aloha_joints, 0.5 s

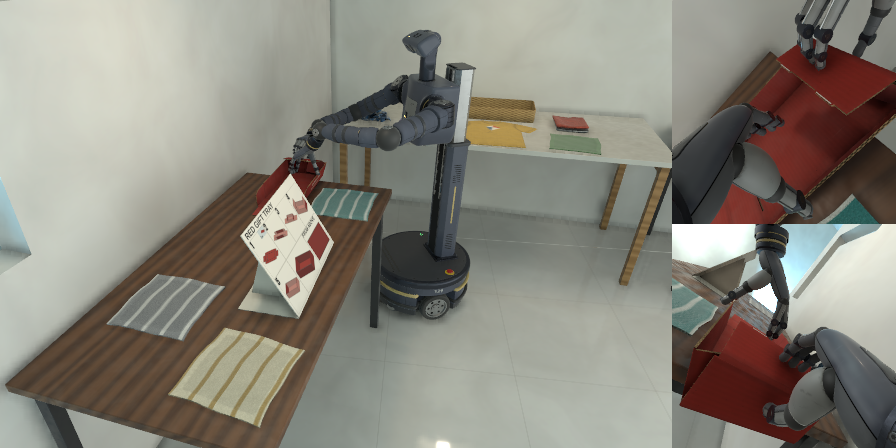R joints 47 42 -57 95 92 -22 -34, 608 -64 862, 35 49 -80, 46 65 60, 57, tips 15 11 124, 21 83 125, 4 83 125, -12 83 122, -27 85 109. L joints 86 33 -92 83 81 -53 11, 629 98 868, -5 5 -100, -75 65 7, 96, tips 15 12 123, 21 -104 125, 4 -106 126, -13 -107 122, -28 -104 102. Torso joints 616. Base. Camera 920 1997 1703, -19 -85 -50, -97 22 -1
[1.500, 0.584, -1.603, 1.451, 1.412, -0.928, 0.196, 1.00, 0.015, 0.012, 0.123, 0.021, -0.104, 0.125, 0.004, -0.106, 0.126, -0.013, -0.107, 0.122, -0.028, -0.104, 0.102, 0.819, 0.735, -1.000, 1.651, 1.606, -0.389, -0.589, 0.60, 0.015, 0.011, 0.124, 0.021, 0.083, 0.125, 0.004, 0.083, 0.125, -0.012, 0.083, 0.122, -0.027, 0.085, 0.109, 0.616, 0.000, 0.000, 0.000]

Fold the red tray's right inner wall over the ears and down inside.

[1.425, 0.584, -1.655, 1.451, 1.345, -0.844, 0.230, 0.99, 0.015, 0.012, 0.124, 0.021, -0.105, 0.124, 0.004, -0.106, 0.126, -0.013, -0.106, 0.122, -0.028, -0.104, 0.102, 0.823, 0.735, -1.002, 1.650, 1.601, -0.392, -0.583, 0.58, 0.015, 0.011, 0.124, 0.021, 0.082, 0.125, 0.004, 0.080, 0.126, -0.012, 0.083, 0.122, -0.027, 0.085, 0.109, 0.615, 0.000, 0.000, 0.000]
